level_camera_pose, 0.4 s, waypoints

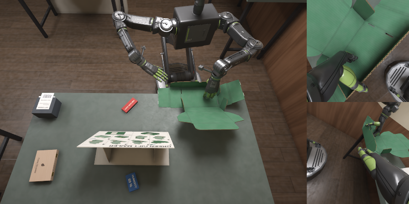R 10 972 718, 10 99 -3, 93 -11 -34, 30, tips 55 103 75, 27 143 97, 4 153 102, -18 144 97, -40 124 84. L 368 941 596, 12 89 44, 21 -45 87, 96, tips 15 9 123, 21 -103 125, 4 -103 125, -13 -105 122, -28 -103 103. Base. Camera 1763, 1 89 46, 100 -1 0
R502743429510599497593489466030t500500500i500500500m500500500r500500500l500500500 L592735399512589544521455587096t500500500i500500500m500500500r500500500l500500500 B500500500

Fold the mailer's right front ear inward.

R510742419508600499596492474029r500501499 L592738399512588546522453585096t501497500i500498500m501477495l500499499 B500501500
